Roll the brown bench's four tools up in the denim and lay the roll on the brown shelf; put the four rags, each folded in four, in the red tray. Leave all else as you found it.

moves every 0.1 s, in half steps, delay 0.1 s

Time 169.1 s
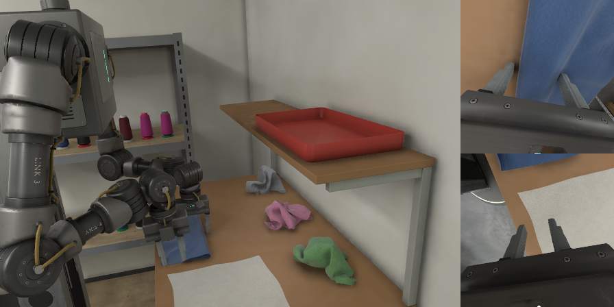C517 R453631436507600501597493521039e401585377 L459648498500600500402500478079e390591530

hold
L500500502500500500495
hold
L500500500500500500494
hold
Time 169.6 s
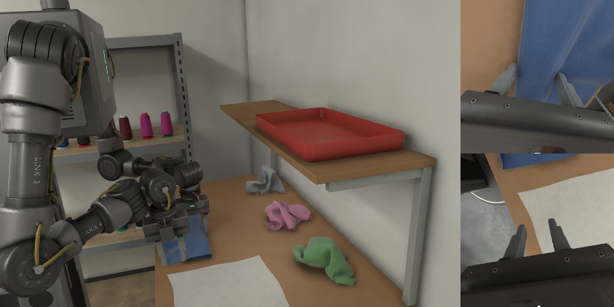C517 R453631436507600501597493521039e401585377 L458648498500600500402500478068e390591530

L500500500500500500495
hold
hold
hold
L500500500500500500494
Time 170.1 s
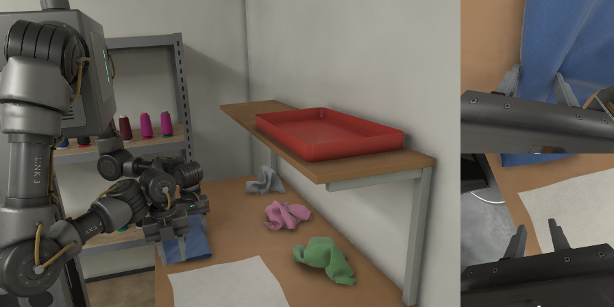C517 R453631436507600501597493521039e401585377 L458648498500600500402500478058e390591530

hold
L498502500500500500494
hold
hold
L502502502
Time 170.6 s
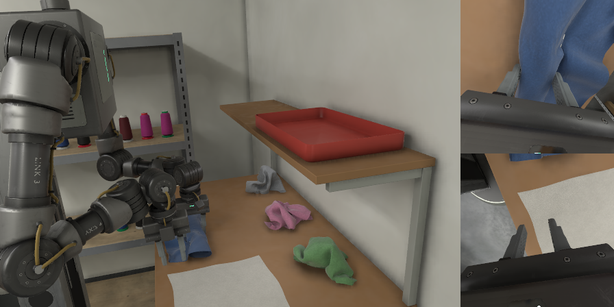C517 R453631436507600501597493521039e401585377 L458648498499600500402499478055e390591529

L502502502500500498494
hold
L500500500500500500494
hold
L498500500500500500497
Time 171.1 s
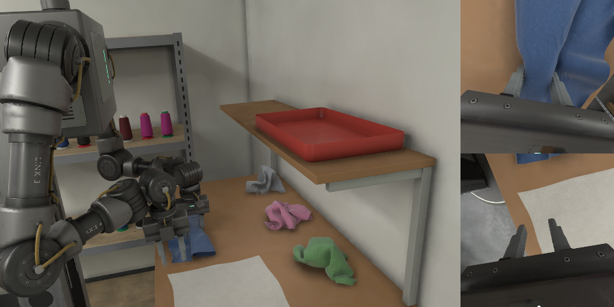C517 R453631436507600501597493521039e401585377 L458648498500600500402500478042e390591530

hold
hold
hold
L500500500500500500494
hold
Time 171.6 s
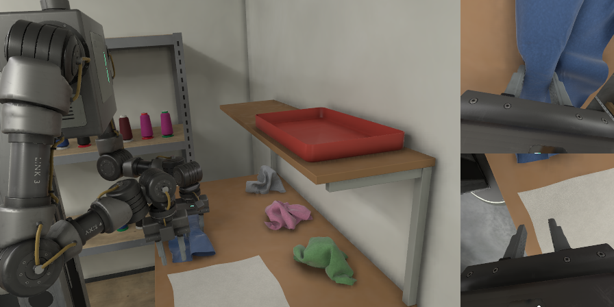C517 R453631436507600501597493521039e401585377 L458648498500600500402500478040e390591530

hold
L500502502500500500494
hold
L500504502500500500494
hold
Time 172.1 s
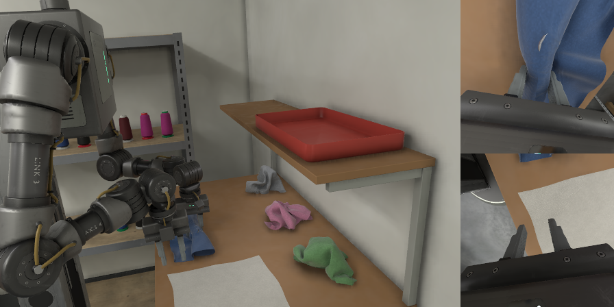C517 R453631436507600501597493521039e401585377 L459648498500600500402500478035e390591529

hold
hold
hold
hold
L500500500500500500494
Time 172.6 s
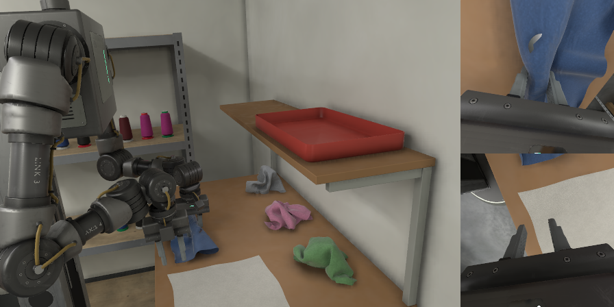C517 R453631436507600501597493521039e401585377 L458648498500600500402500478031e390591530

hold
L500502500
hold
hold
hold
hold
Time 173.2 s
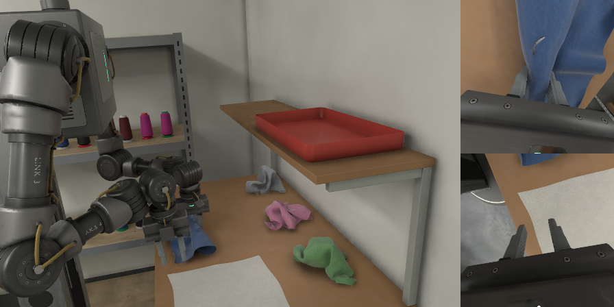C517 R453631436507600501597493521039e401585377 L458648498500600500402500478031e390591530

hold
hold
hold
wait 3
L500494500
L500482500
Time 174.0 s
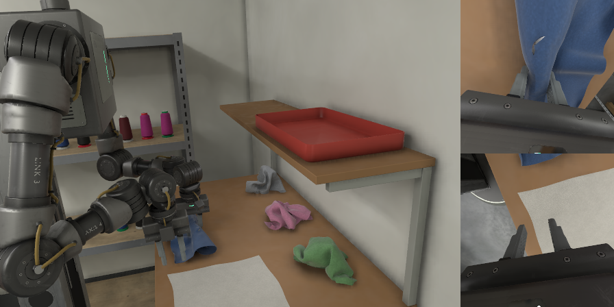C517 R453631436507600501597493521039e401585377 L458648498500600500402500478030e390591530

L502470500500500500504
L504462502
L508458507502500498500
L511458515502500494500
L513460519501502492500
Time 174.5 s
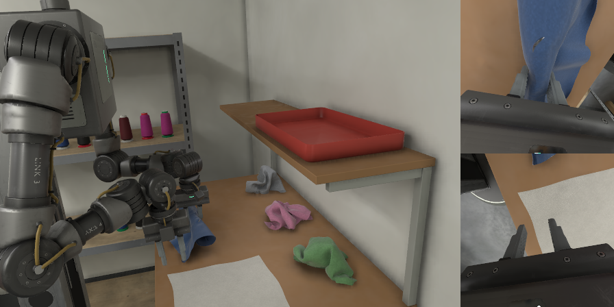C517 R453631436507600501597493521039e401585377 L459639499501600501402501478030e388591525

L512462521501500492500
L511464519503500492500
L510464521503500492500
L512464523503500490500e498500496
L512462523503500488500
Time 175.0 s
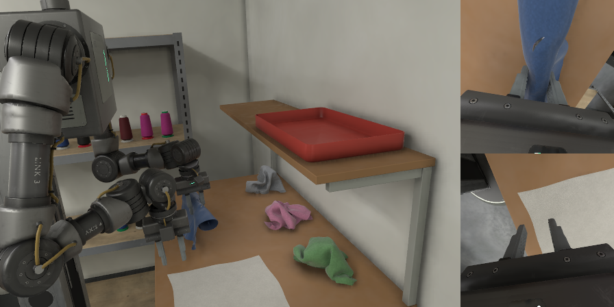C517 R453631436507600501597493521039e401585377 L463630504509600501403509479030e387591525

L512464525503500488500
L512466525503500488500
L510474521503500488500
L507482515503500490500
L503490508
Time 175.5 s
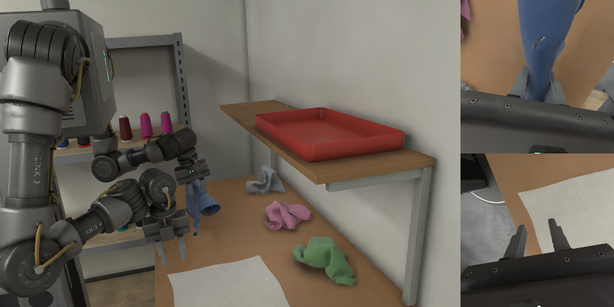C517 R453631436507600501597493521039e401585377 L465622510519598504404520479030e386591526

hold
hold
hold
hold
hold
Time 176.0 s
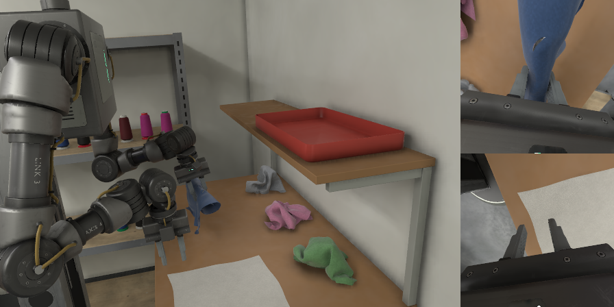C517 R453631436507600501597493521039e401585377 L466621511520598504404521479030e386591527

hold
hold
hold
hold
hold
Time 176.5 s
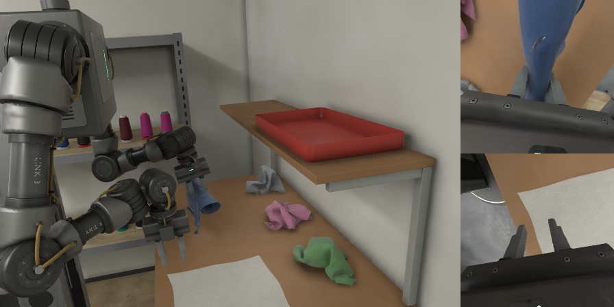C517 R453631436507600501597493521039e401585377 L466621511520598504404521479030e386591527

hold
hold
hold
B498500500
B496500500
